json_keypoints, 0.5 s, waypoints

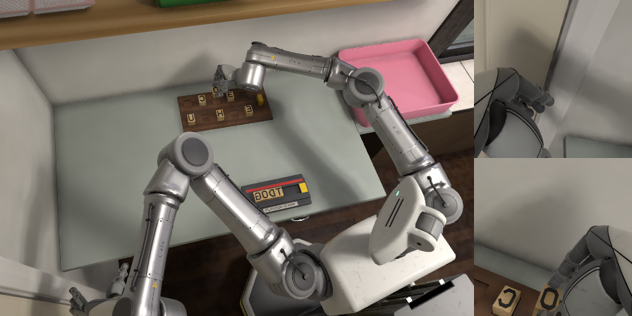R 783 136 77, 7 34 -94, 98 -20 0, 15, tips 15 28 134, 16 71 135, 7 47 71, -11 44 64. L 269 654 236, 74 4 -67, 13 -99 8, 104, tips 9 10 133, 25 -112 135, 6 -113 135, -11 -113 131. Base. Camera 69 463 1137, 37 -24 -90, -41 -91 7
{"right": {"points": [774.9, 96.0, 189.5, 766.3, 139.9, 76.8, 800.2, 133.0, 76.8], "thumb": [14.9, 28.3, 133.7], "index": [16.3, 71.4, 135.2], "middle": [7.4, 46.9, 71.0], "ring": [-10.6, 44.0, 63.5]}, "left": {"points": [179.7, 649.2, 316.5, 276.8, 593.2, 241.3, 260.6, 715.4, 231.0], "thumb": [8.8, 9.9, 133.1], "index": [24.9, -112.5, 134.8], "middle": [6.5, -112.6, 135.3], "ring": [-11.4, -113.2, 131.3]}, "base": [0.0, 0.0, 0.000]}

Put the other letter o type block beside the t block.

{"right": {"points": [774.1, 96.4, 191.6, 772.4, 138.8, 78.9, 792.4, 134.8, 78.9], "thumb": [15.7, 40.8, 131.0], "index": [18.0, 58.6, 132.0], "middle": [7.4, 47.9, 68.0], "ring": [-10.6, 46.7, 60.4]}, "left": {"points": [179.1, 649.2, 316.6, 276.3, 593.3, 241.4, 260.0, 715.5, 231.1]}}
